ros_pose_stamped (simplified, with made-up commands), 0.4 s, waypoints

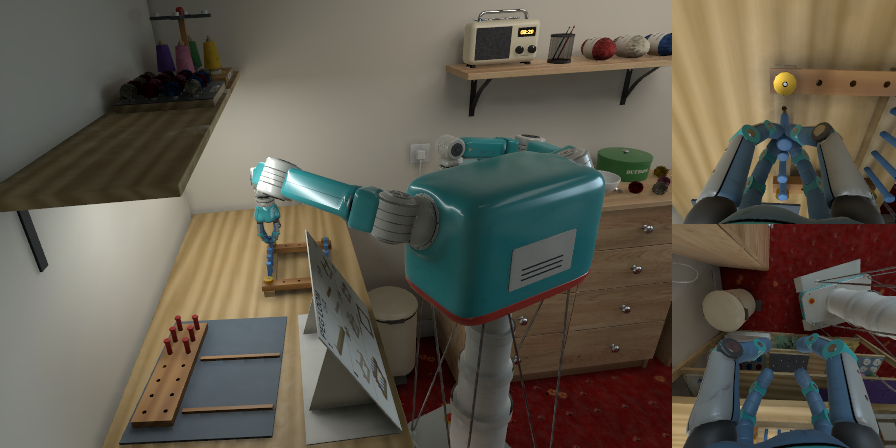R 367 -136 147, -2 1 -100, -50 87 2, 40, tips 0 -27 123, 27 0 123, 0 26 123, -26 0 123. L 592 398 92, 0 0 -100, 40 -92 0, 6, tips 0 11 122, 10 0 122, 0 -9 122, -10 0 122. Base. Camera -718 775 792, 81 -38 -44, -45 -89 -5
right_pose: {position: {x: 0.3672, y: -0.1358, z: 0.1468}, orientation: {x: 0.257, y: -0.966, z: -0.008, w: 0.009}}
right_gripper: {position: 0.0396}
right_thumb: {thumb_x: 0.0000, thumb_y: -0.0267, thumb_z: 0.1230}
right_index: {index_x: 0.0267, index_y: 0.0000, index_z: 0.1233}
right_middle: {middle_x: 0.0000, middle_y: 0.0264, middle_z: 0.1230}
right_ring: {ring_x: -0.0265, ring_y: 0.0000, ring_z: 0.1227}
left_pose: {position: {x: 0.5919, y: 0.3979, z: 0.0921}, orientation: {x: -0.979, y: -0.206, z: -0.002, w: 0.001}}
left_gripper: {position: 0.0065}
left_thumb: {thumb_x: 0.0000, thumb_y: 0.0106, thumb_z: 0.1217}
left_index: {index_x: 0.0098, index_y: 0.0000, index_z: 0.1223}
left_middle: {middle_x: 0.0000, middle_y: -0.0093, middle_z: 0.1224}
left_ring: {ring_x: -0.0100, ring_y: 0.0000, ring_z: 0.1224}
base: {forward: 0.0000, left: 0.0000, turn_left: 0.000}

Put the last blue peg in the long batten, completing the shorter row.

right_gripper: {position: 0.0398}
right_index: {index_x: 0.0268, index_y: 0.0000, index_z: 0.1232}
right_middle: {middle_x: 0.0000, middle_y: 0.0263, middle_z: 0.1230}
right_ring: {ring_x: -0.0269, ring_y: 0.0000, ring_z: 0.1229}
left_pose: {position: {x: 0.5959, y: 0.3971, z: 0.0878}, orientation: {x: -0.979, y: -0.206, z: 0.007, w: 0.005}}
left_gripper: {position: 0.0000}
left_thumb: {thumb_x: 0.0000, thumb_y: -0.0032, thumb_z: 0.1129}
left_index: {index_x: -0.0115, index_y: 0.0000, index_z: 0.1080}
left_middle: {middle_x: 0.0000, middle_y: 0.0127, middle_z: 0.1074}
left_ring: {ring_x: 0.0113, ring_y: 0.0000, ring_z: 0.1081}
base: {forward: 0.0000, left: 0.0000, turn_left: 0.001}
